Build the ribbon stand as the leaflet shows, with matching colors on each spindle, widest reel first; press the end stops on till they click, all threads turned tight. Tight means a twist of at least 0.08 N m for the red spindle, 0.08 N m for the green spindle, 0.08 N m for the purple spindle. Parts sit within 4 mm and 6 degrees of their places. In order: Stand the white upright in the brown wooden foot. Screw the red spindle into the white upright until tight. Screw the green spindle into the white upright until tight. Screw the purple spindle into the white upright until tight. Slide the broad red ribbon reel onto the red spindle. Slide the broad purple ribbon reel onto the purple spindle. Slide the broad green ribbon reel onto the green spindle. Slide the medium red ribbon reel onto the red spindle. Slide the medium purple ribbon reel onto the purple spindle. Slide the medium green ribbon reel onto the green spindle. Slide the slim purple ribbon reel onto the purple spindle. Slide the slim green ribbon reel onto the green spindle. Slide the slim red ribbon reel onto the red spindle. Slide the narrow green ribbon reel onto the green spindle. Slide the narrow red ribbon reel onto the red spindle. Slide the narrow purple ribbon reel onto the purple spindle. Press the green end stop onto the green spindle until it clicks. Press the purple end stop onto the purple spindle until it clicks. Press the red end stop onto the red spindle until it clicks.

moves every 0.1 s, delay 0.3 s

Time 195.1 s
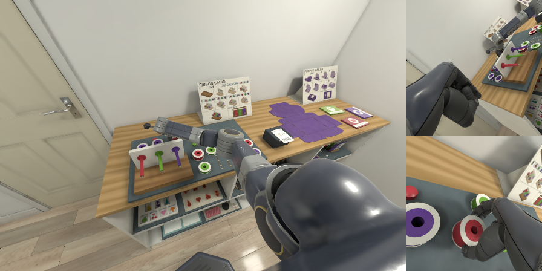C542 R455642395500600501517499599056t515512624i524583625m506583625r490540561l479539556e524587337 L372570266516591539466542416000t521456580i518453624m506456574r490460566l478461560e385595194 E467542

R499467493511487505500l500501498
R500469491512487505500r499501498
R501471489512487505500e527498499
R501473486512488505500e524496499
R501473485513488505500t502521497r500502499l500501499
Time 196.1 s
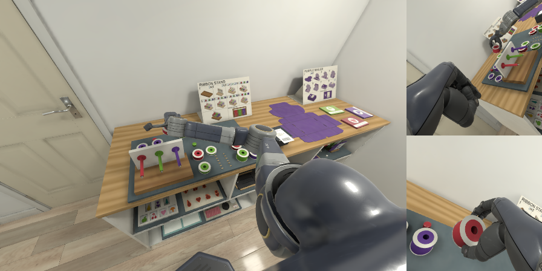C542 R453609387474589537477457587056t515512624i524583625m506583625r490543556l478541551e551584337 L372570266516591539466542416000t521456580i518453624m506456574r490460566l478461560e385595194 E467542

R504488470516492503500e516511490
R504492467516493502500e513514489
R504495465516493501500
R504498462517494501500
R504501459518495500500e506519486
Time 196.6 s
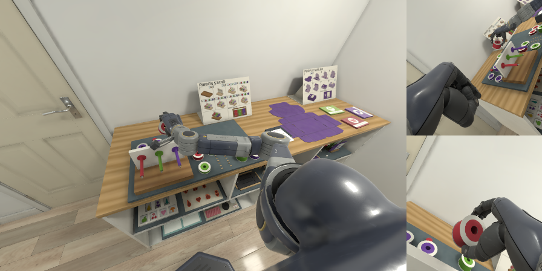C542 R454599373460573555467432566056t515512624i524583625m506583625r490543556l478541551e562588333 L372570266516591539466542416000t521456580i518453624m506456574r490460566l478461560e385595194 E467542

R503506457518496499500e502516489
R501510456518497499500e497516491
R500514455518498499500e490518492
R498518454518500498500e484519494
R495522454518501497500
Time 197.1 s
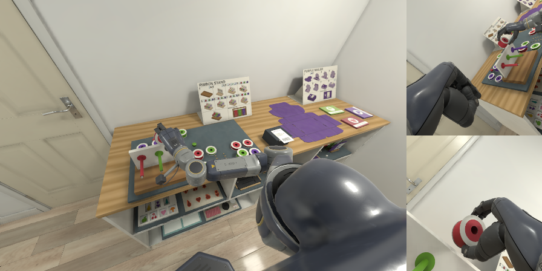C542 R455598352453552572461415536056t515512624i524583625m506583625r490543556l478541551e567598325 L372570267516591539466542416000t521456580i518453624m506456574r490460566l478461560e385595194 E467542

R492526454518502496500
R488530456518504496500
R484532459517505497500
R479533464516506497500
R477531470515506498500
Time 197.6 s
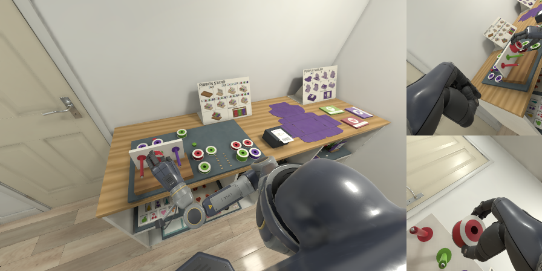C542 R453608327454526585458409506056t515512624i524583625m506583625r490543556l478541551e557610321 L372570267516591539466542416000t521456580i518453624m506456574r490460566l478461560e385595194 E467542

R481525479511505499500
R486517489507504499500
R491508502
R495502511
R498500510
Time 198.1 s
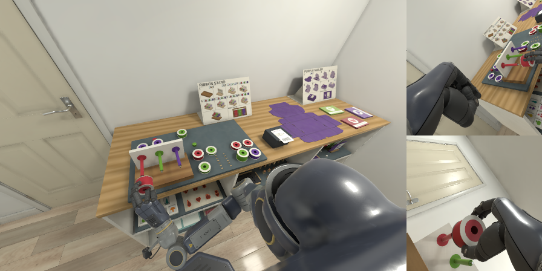C542 R443623310465502594454413484056t515512624i524583625m506583625r490543556l478541551e539625306 L372570267516591539466542416000t521456580i518453624m506456574r490460566l478461560e385595194 E467542

hold
hold
hold
R500499504
R499499508
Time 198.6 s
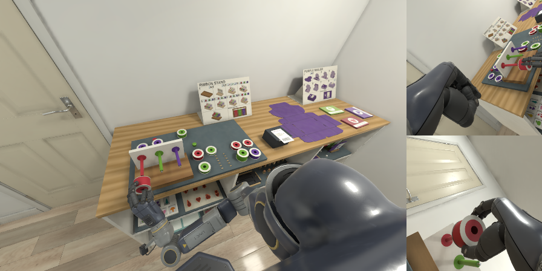C542 R440626312467500594453413483056t515512624i524583625m506583625r490543556l478541551e537626304 L372570267516591539466542416000t521456580i518453624m506456574r490460566l478461560e385595194 E467542

R498499510500499500500
R498498511
R498498512
R496500514
R494500521
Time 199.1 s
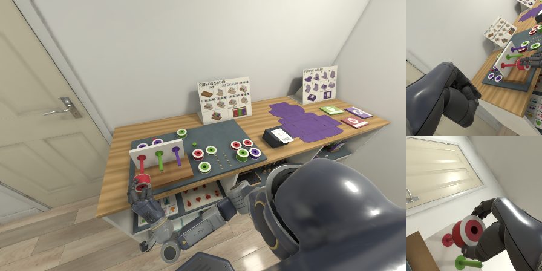C542 R439626315466500594453413483056t515512624i524583625m506583625r490543556l478541551e537626305 L372570267516591539466542416000t521456580i518453624m506456574r490460566l478461560e385595194 E467542

R492499527
R491499530
R491499530
R492499527
R493499524
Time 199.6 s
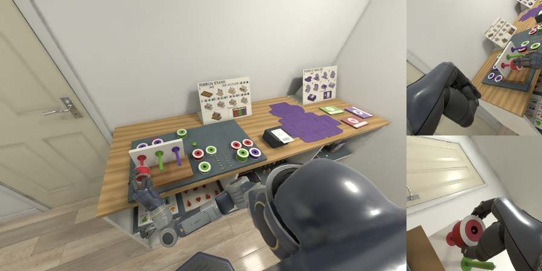C542 R435625326466500594453413483056t515512624i524583625m506583625r490543556l478541551e536623309 L372570267516591539466542416000t521456580i518453624m506456574r490460566l478461560e385595194 E467542

R495499519
R497499513
R499499506
hold
hold
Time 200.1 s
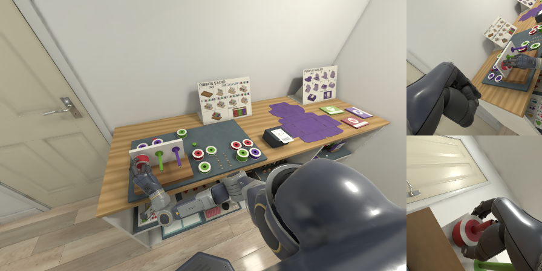C542 R430625340466500594453413483056t515512624i524583625m506583625r490543556l478541551e532620314 L372570267516591539466542416000t521456580i518453624m506456574r490460566l478461560e385595194 E467542

hold
R501500500499500501500t500516498i499492499m500492499
R502501499499500502500t500505500i500497500m500497500
R502501499500500502500t500499500i500501500m500501500
Rt500498500i500502500m500502500
R501499500t500497500i500504500m500503500
